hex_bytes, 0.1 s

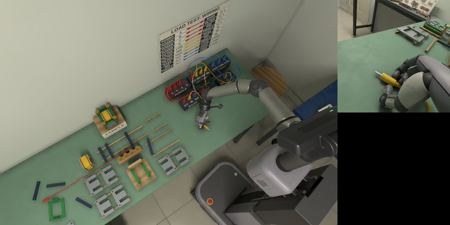R 233 1330 484, 34 87 -35, -68 -3 -73, 9, tips 15 24 90, 15 54 92, 5 37 62, -8 34 55. Base. Camera 1329, 1 92 40, 100 -1 0

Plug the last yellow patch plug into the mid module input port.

800800800800800800F518008008007FE7ED801800800800800800800800800800
